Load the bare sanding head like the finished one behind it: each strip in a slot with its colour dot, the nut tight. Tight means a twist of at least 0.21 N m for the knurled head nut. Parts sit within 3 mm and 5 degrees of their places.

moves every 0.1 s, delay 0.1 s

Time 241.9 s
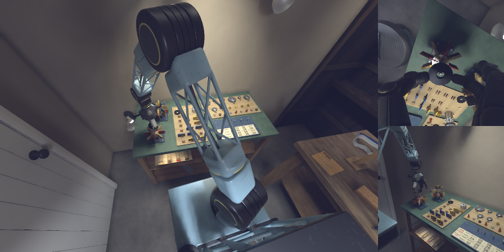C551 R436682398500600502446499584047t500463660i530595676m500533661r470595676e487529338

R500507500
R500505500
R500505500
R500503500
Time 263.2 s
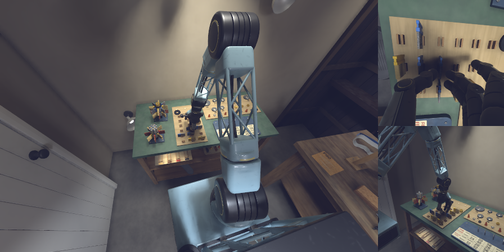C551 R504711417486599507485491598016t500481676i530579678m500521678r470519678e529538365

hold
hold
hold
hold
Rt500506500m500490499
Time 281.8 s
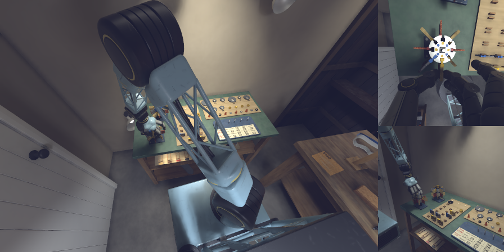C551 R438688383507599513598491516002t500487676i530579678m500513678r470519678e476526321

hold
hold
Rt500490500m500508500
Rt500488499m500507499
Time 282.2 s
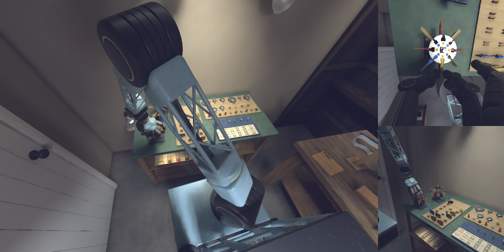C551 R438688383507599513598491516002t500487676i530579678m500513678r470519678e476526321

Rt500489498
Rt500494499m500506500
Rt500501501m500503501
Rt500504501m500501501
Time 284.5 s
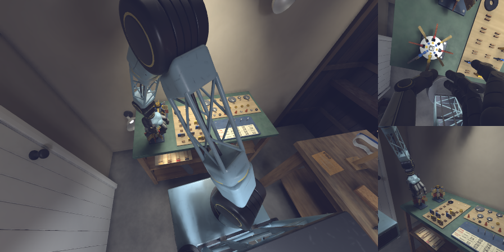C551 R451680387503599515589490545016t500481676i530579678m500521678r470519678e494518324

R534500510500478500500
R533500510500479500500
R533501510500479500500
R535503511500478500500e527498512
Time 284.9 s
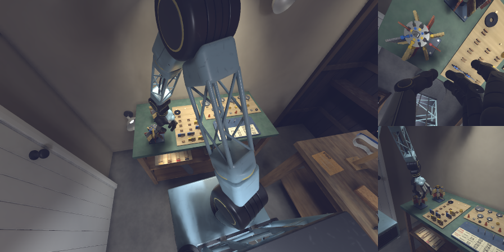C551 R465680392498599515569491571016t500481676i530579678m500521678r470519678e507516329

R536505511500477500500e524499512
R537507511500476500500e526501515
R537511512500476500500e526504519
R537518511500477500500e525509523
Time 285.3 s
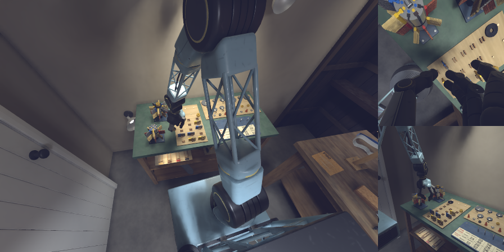C551 R480683396493599514542491590016t500481676i530579678m500521678r470519678e517517335

R535522511500477500500e524512527
R535524511500477500500e525514529
R534528511500477500500e529518533
R534534511500478500500
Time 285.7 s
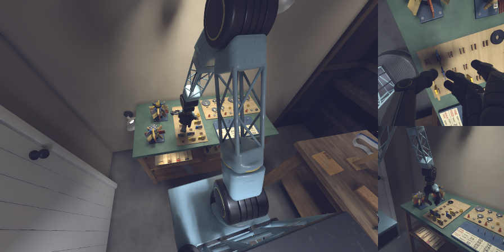C551 R495692401489599510510491599016t500481676i530579678m500521678r470519678e528523347

R531537510500480500500
R521536506500487500500
R509532503500494500500
R502521501
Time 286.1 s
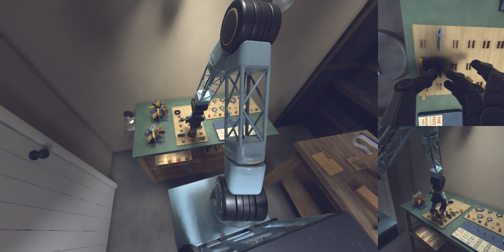C551 R505707404486599506485492599016t500481676i530579678m500521678r470519678e537534361

R501511500
hold
hold
Rt500502500m500498500
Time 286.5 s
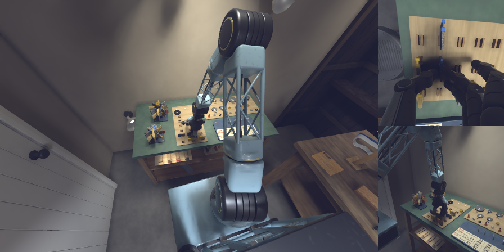C551 R506712404486599506485492598016t500481676i530579678m500521678r470519678e537536363

Rt500506500m500491499
Rm500490499
Rm500490499
Rm500494499
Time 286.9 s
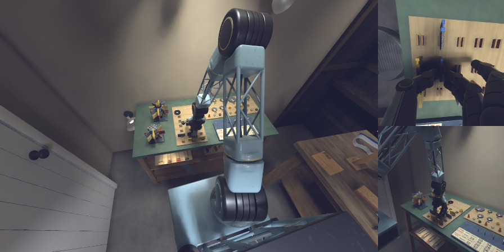C551 R506712404486599507485491599004t500485676i530579678m500513678r470519678e537536363

Rt500502500m500494499
Rt500504500m500492498
Rt500505499m500490496
Rt500506499m500489495
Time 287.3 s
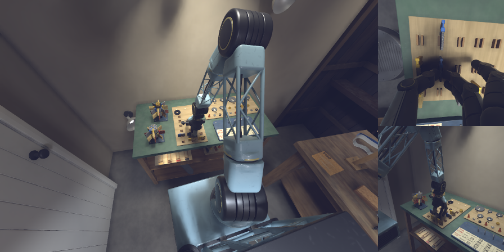C551 R506712404486599507485491599001t500486677i530579678m500510678r470519678e537535363

Rt500507497
Rt500508497
hold
hold
R500494500
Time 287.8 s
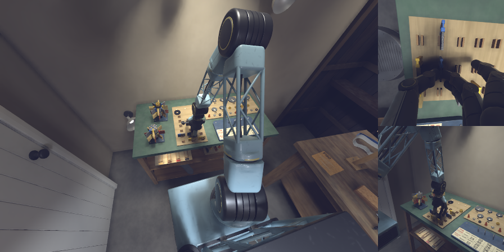C551 R506712404486599507485491599000t500487676i530579678m500510678r470519678e537535363

R499485500
R494467498500502500500
R487453496500505500500
R474448493500509500500
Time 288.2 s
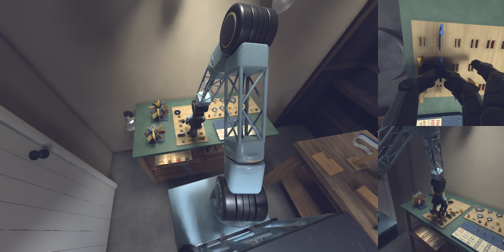C551 R504702403486599507487491599000t500487676i530579678m500510678r470519678e536527353

R463452490500513500500
R456458489500516500500e472476459
R453465488500517500500e479483468
R454472488499517500500e484488476
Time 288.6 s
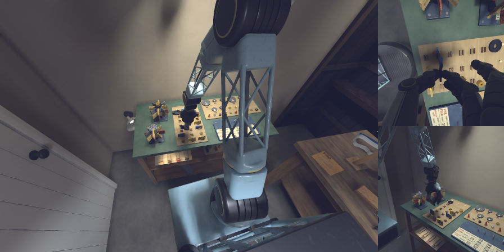C551 R491685400488599510504491599000t500487676i530579678m500510678r470519678e528518340

R454479488499517500500e484493483
R453489488500518500500e481498491
R453496488500518501500e478502497
R452500488500518501500e477505500
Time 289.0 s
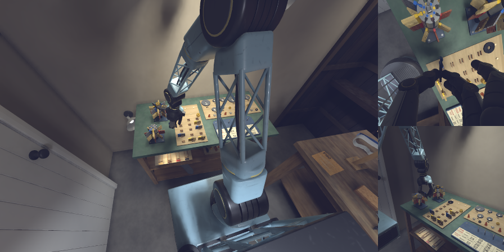C551 R469676395492599513532491594000t500487676i530579678m500510678r470519678e517515332

R452500487500518500500e476506502
R456501488500517500500e477507502
R468502492500512501500
R482504495500507501500
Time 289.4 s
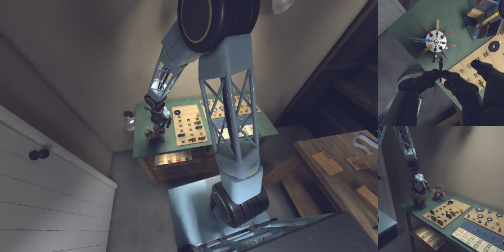C551 R450676390495599514554491584000t500487676i530579678m500510678r470519678e508517332

R494503498
hold
hold
R500500500
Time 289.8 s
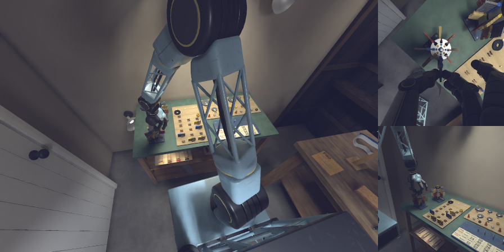C551 R447677389495599515557491581000t500487676i530579678m500510678r470519678e506518332

hold
hold
R501501501499500501500
R501502501498500502500
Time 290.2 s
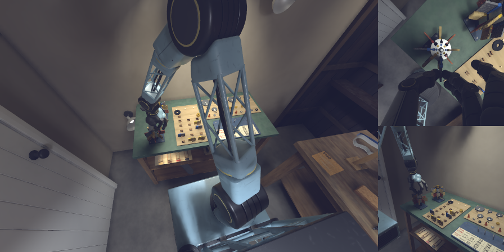C551 R447677389495599515557491581000t500487676i530579678m500510678r470519678e506518332

R501503501498501501500
R500504500
R499504499
R500504500
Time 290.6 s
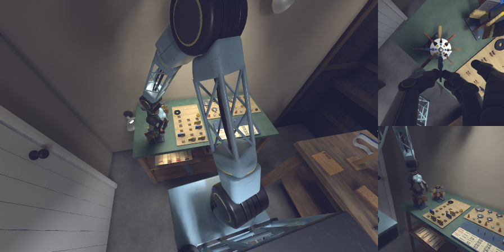C551 R447678389494599512558494581000t500487676i530579678m500510678r470519678e507519334

R501503501
hold
hold
hold
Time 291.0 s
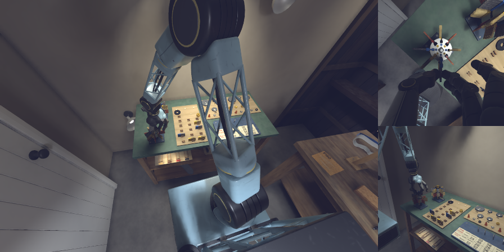C551 R447679389494599512558494581000t500487676i530579678m500510678r470519678e506520335

R501504500
R501508500
R500513500
R500514500
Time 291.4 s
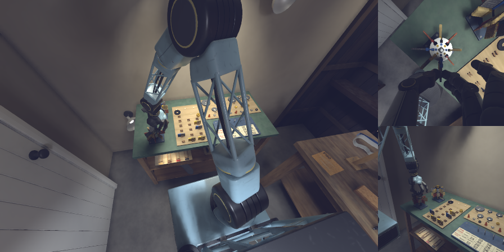C551 R447682390494599512558494581000t500487676i530579678m500510678r470519678e505521337

R500514500500499501500
R500513500
R501509500500500500500
R500505500
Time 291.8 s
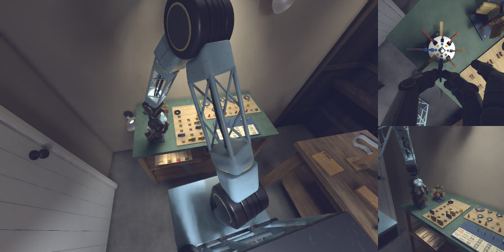C551 R447687390493599512557494582000t500487676i530579678m500510678r470519678e503523339

R500502500
hold
hold
hold
Rt500490500m500507499
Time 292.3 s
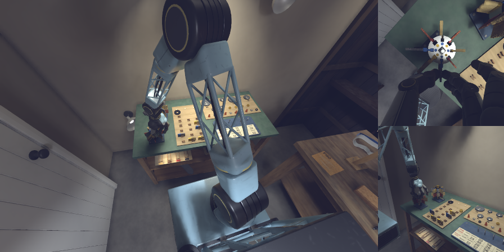C551 R447688390493599512558494581000t500487676i530579678m500510678r470519678e502524340

Rt500488499
Rt500489498m500507499
Rt500494499m500509501
Rt500501500m500506501
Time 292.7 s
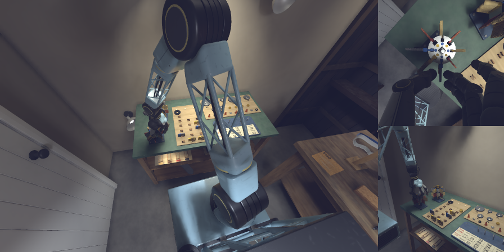C551 R447688390493599512558494581018t500476675i530579678m500517677r470519678e502524340

Rt500504501m500503501
Rt500505501
hold
hold
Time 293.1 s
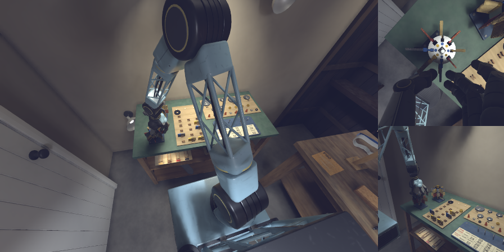C551 R447688390493599512558494581016t500481676i530579678m500521678r470519678e502524340

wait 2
R500493500
R501486500
R508481504500498500500
R517481510500495500500
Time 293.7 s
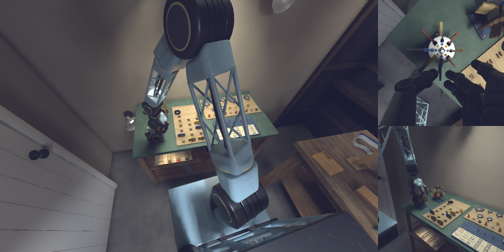C551 R448686390493599512558494581016t500481676i530579678m500521678r470519678e503522338

R531487519500490500500e524493500
R543495525500487500500e521495502
R548499529500486500500e520498505
R550500530500485499500e520500507
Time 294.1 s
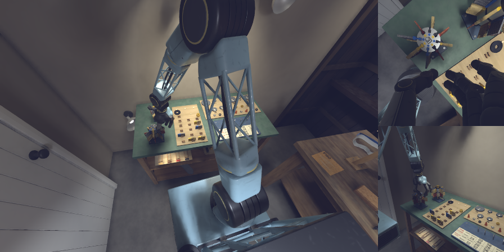C551 R462680398491599511545494589016t500481676i530579678m500521678r470519678e515519338

R551500530501484499500e519501508
R550501530501484500500e518501509
R550502530501485500500e517504511
R549506529501485499500e518507515
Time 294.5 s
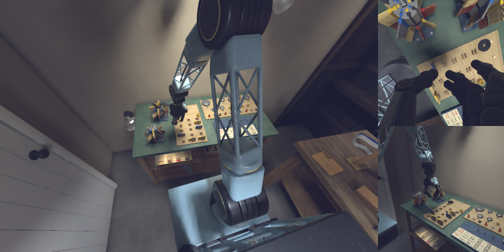C551 R480680409489599510526493596016t500481676i530579678m500521678r470519678e521519341

R548510528501485499500e525511520
R549521529501485499500e532518529
R552532530500485500500e537526537
R549541529500486500500e538532540
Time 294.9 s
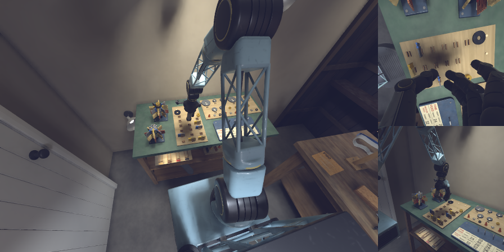C551 R501685421488599508504492600016t500481676i530579678m500521678r470519678e532524350

R543547526501487500500
R530546518501490500500
R516540509501495500500
R505527503
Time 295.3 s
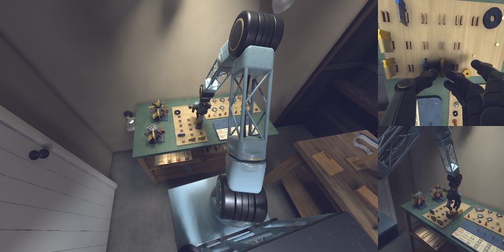C551 R519706432486599505485493599016t500481676i530579678m500521678r470519678e547542368

R500515500
R499506500
hold
hold
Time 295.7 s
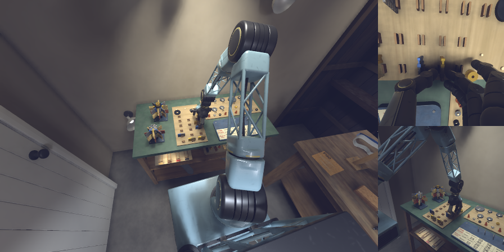C551 R520712432486599506485492598016t500481676i530579678m500521678r470519678e547544371

hold
Rt500506500m500492500
hold
Rm500491500
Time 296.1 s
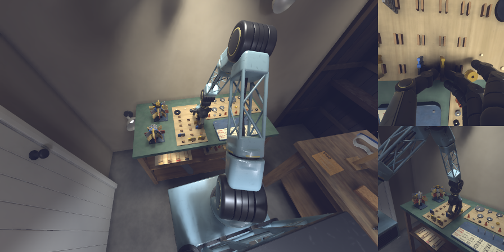C551 R520712432487599506485492598008t500484676i530579678m500516678r470519678e547544371

Rm500493499
Rt500503499m500489497
Rt500505498m500488496
Rt500507498m500487496
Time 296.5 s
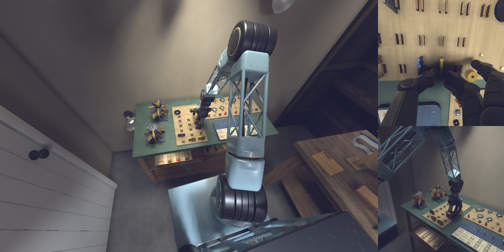C551 R520712432487599506485492598004t500485677i530579678m500512678r470519678e547544371

Rt500509497m500486494
Rt500510496m500485493
Rt500512495
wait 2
R500494500
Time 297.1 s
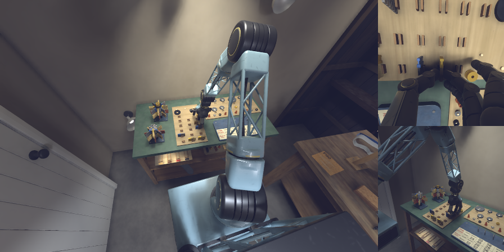C551 R520712432487599506485492598003t500486676i530579678m500512678r470519678e547544371

R499485499
R491467495
R480452490
R462442483
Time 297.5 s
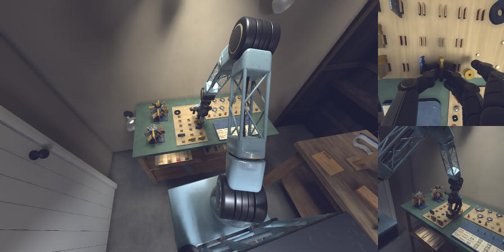C551 R517702431486599507485491598003t500486676i530579678m500513678r470519678e544535363

R448441475500499500500
R439449471
R438460470
R438478471
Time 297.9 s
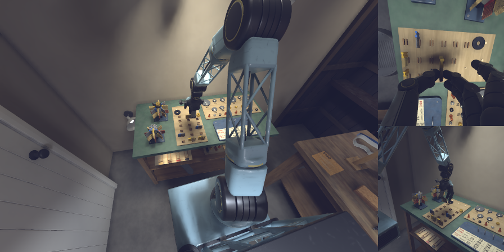C551 R496680421486599507484491598003t500486676i530579678m500513678r470519678e532521346

R437491471
R437499471
R438500471
R443500472
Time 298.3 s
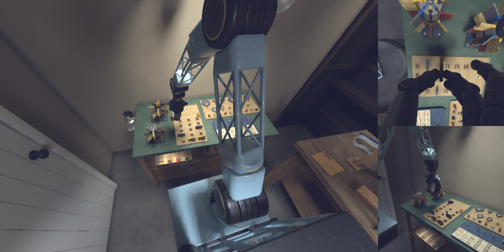C551 R470676409487599507484491598002t500486676i530579678m500513678r470519678e517519340

R449501475500499500500
R464502483
R480503491
R493503497
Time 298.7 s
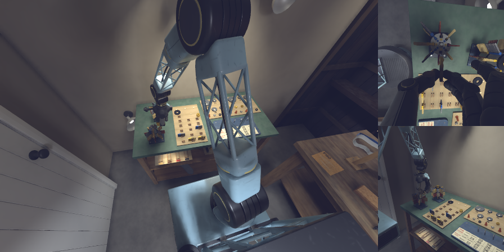C551 R451676400487599507483491598002t500486676i530579678m500513678r470519678e508520337

hold
R500500500500500501500
hold
R501500501
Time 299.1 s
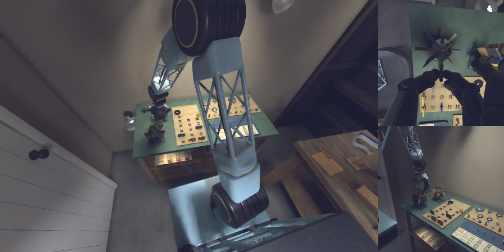C551 R450677399487599507483491598002t500486676i530579678m500513678r470519678e508520337

hold
hold
hold
R500501501498500500500
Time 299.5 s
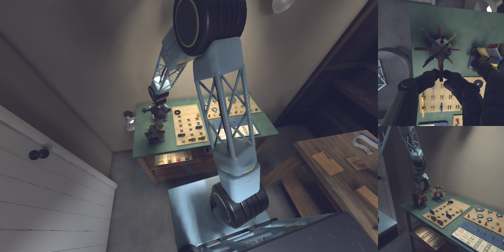C551 R450677400486599507483491598002t500486676i530579678m500513678r470519678e508521338

R500502503496500500500
R500503503
R500503501
R499502500
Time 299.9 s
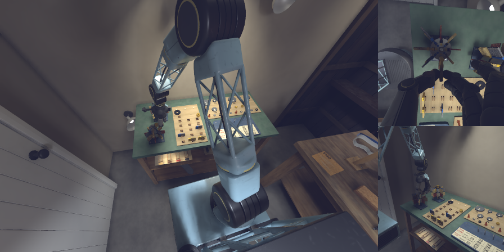C551 R450678400486599503483495598002t500486676i530579678m500513678r470519678e508522340

R500503500
R501504500
R500504500
R500502500
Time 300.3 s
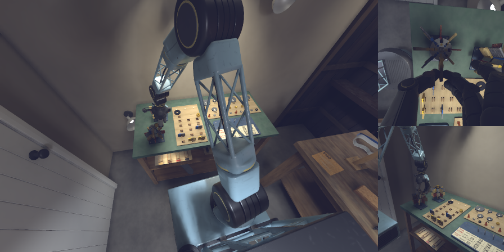C551 R450680400486599503483495598002t500486676i530579678m500513678r470519678e508523341

R500501500
hold
hold
R500504499
R501508499
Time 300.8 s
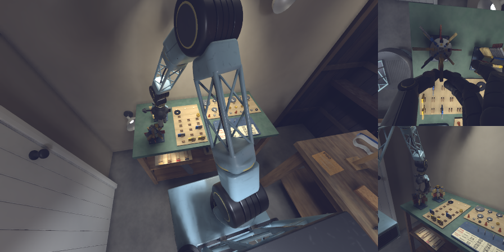C551 R450680400486599503483494598002t500486676i530579678m500513678r470519678e508523341

R501512499501500500500
R500514500
R500515500
R500513500
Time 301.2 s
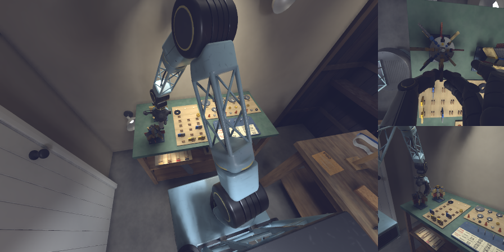C551 R450686400486599504483494598002t500487676i530579678m500513678r470519678e506526344

R500509500
R500505499
R501502500
Rt500501500m500494498
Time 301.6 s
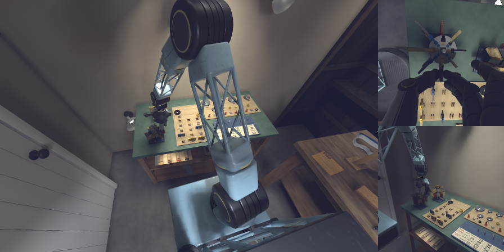C551 R450689400486599504483494598002t500487676i530579678m500513678r470519678e505527346

Rm500490497
Rt500502499m500487495
R500501500t500504499m500486494
Rt500493499m500502498
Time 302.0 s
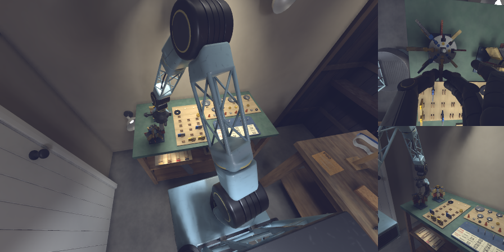C551 R450689400486599504483494598003t500485677i530579678m500512678r470519678e505527346

Rt500488499m500507499
Rt500490498m500507499
Rt500493499m500510501
Rt500501500m500505501
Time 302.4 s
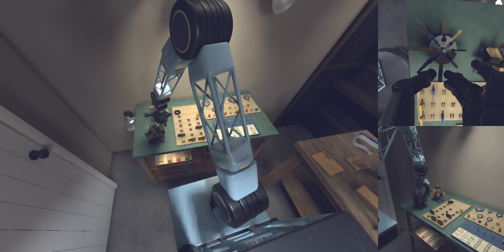C551 R450689400486599504483494598020t500475675i530579678m500519677r470519678e504527346

Rt500505501m500502501
Rt500506501
hold
hold
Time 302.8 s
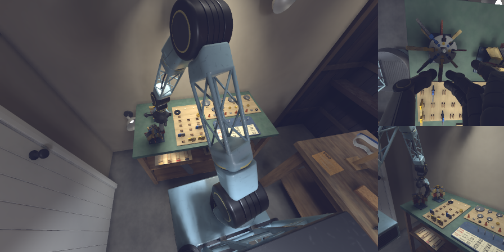C551 R450689400486599504483494598018t500480676i530579678m500521678r470519678e505527346

hold
Rt500501500
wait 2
R501493500
R504485501
R515477504
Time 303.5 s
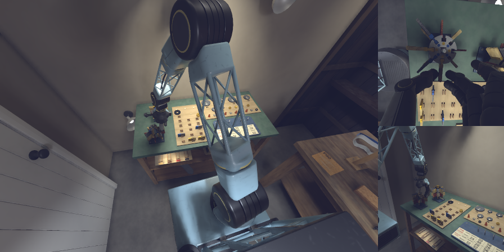C551 R450688400486599504483494598016t500481676i530579678m500521678r470519678e505526345

R529476508
R545483513
R557493516500500499500
R564500518
